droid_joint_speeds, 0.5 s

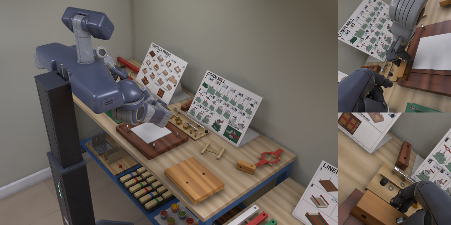R joints -28 57 -68 43 15 -65 80, 526 198 55, 2 5 -100, 100 2 2, 26, tips 16 26 124, 25 67 126, 4 66 125, -10 43 56, -22 42 51. L joints 97 84 -97 101 110 -57 -50, 393 372 207, 0 0 -100, -71 71 0, 71, tips 15 13 123, 15 -103 125, 6 -44 74, -10 -40 66, -22 -39 60. Torso joints 693. Base. Camera -480 -1157 1172, 52 65 -54, 78 -62 1

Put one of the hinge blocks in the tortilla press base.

[0.01, 0.01, 0.01, 0.03, 0.00, -0.03, -0.01, 0.89, 0.000, 0.000, 0.000, 0.000, 0.000, 0.000, 0.001, 0.002, 0.001, 0.000, 0.000, 0.000, 0.000, 0.000, 0.000, 0.00, 0.00, 0.00, 0.00, 0.00, 0.00, 0.00, 0.26, 0.000, 0.000, 0.000, 0.000, 0.000, 0.000, 0.000, 0.000, 0.000, 0.000, 0.000, 0.000, 0.000, 0.000, 0.000, 0.000, 0.000, 0.000, 0.000]
